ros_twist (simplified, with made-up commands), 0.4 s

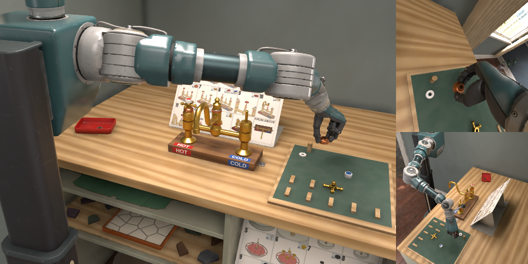R 518 -634 956, 0 0 -100, 59 -81 0, 27, tips 15 25 124, 24 67 125, 6 67 125, -10 42 56, -22 42 52. Base. Camera -636 -498 1512, 87 22 -45, 25 -97 2

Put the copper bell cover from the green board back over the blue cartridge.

twist: {linear: {x: -0.038, y: 0.179, z: 0.113}, angular: {x: 0.00, y: 0.00, z: 0.00}}
gripper: {position: 0.012}
thumb: {thumb_x: 0.000, thumb_y: 0.000, thumb_z: 0.000}
index: {index_x: 0.000, index_y: 0.000, index_z: 0.000}
middle: {middle_x: 0.000, middle_y: 0.000, middle_z: 0.000}
ring: {ring_x: 0.000, ring_y: 0.000, ring_z: 0.000}
little: {little_x: 0.000, little_y: 0.000, little_z: 0.000}
cmd_vel: {linear: {x: 0.000, y: 0.000}, angular: {z: 0.000}}
